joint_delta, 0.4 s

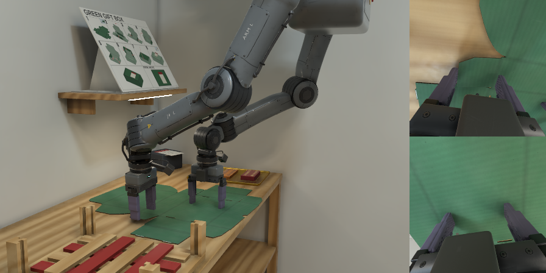R joints 10 4 -41 67 -27 -70 -21, 361 -29 815, 0 0 -100, 100 -5 0, 94. L joints 21 6 -18 51 -38 -63 48, 482 160 827, 0 -8 -100, -4 -100 8, 71. Torso joints 655. Base. Camera -161 1187 1241, 40 -90 -16, -92 -40 1

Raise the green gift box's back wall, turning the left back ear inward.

R505499491483506515495501 L479486570557420462523499 T499 B500500500
